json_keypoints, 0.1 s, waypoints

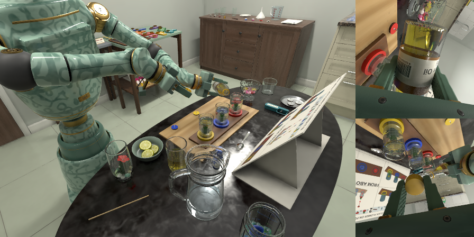R 624 96 957, 47 57 -67, -77 64 0, 29. L 680 357 858, 75 56 -35, 13 38 91, 51. Base. Camera 931 -473 1300, -42 70 -58, 87 49 -5
{"right": {"points": [567.4, 26.9, 1037.7, 643.1, 79.8, 957.1, 605.2, 111.3, 957.2]}, "left": {"points": [589.5, 290.2, 899.8, 684.6, 371.0, 890.8, 675.1, 343.9, 826.0]}, "base": [0.0, 0.0, 0.000]}

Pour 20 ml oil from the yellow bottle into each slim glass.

{"right": {"points": [566.2, 12.3, 1035.0, 627.9, 76.3, 953.7, 612.1, 88.5, 953.7]}, "left": {"points": [584.9, 273.4, 896.3, 679.5, 353.3, 885.3, 671.0, 328.3, 825.4]}, "base": [-0.2, -0.3, 0.000]}
